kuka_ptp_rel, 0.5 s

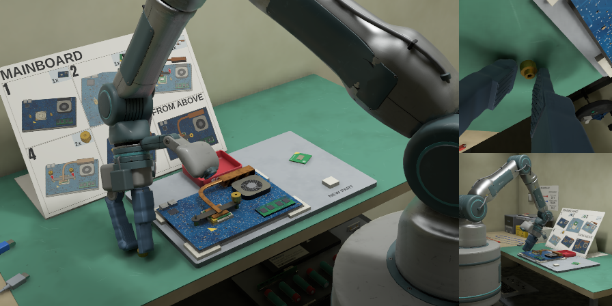R joints -39 52 94 24 58 -115, 367 381 23, -49 5 -87, -62 -73 31, 22. Torso joints 205. Camera -554 439 710, 85 -20 -49, -26 -96 -5

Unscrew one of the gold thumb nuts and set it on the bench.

PTP_REL {A1 -7.10, A2 -2.71, A3 2.06, A4 -20.22, A5 -5.53, A6 18.42}
GRIP(25.1)
